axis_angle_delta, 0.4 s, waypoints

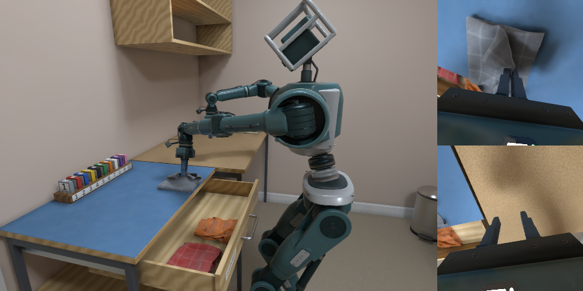R 509 -360 947, 0 0 -100, -1 -100 0, 43. L 549 -35 838, 0 30 -96, -1 -96 -30, 6. Base. Camera 56 1050 1303, 27 -92 -27, -96 -28 -2

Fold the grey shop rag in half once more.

right position: 0.0 0.0 0.0
left position: 0.1 0.1 -0.6; rotation: 0.00 -1.00 0.00 0.5; gripper: 0.7
base: 0.0 0.0 0.0
